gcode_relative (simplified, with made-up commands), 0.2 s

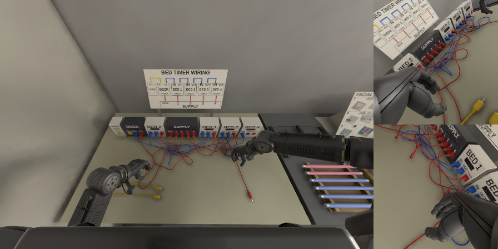R 388 -264 88, -39 -10 -91, 76 53 -38, 27, tips 12 20 105, 18 59 106, 3 59 105, -11 59 102, -23 61 92. L 322 190 120, -4 -13 -99, -94 34 0, 28, tips 13 -19 104, 17 -60 105, 3 -59 105, -11 -60 102, -23 -62 91. Base. Head 0 50. Camera 129 -1 703, 64 0 -77, 0 -100 0

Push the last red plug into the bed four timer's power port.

T1 G91 G1 X-29.0 Y-13.2 Z-0.3 A3.7 B-3.4 C16.0 S26.6
T2 G91 G1 X0.0 Y0.0 Z0.0 A0.0 B0.0 C0.0 S27.4
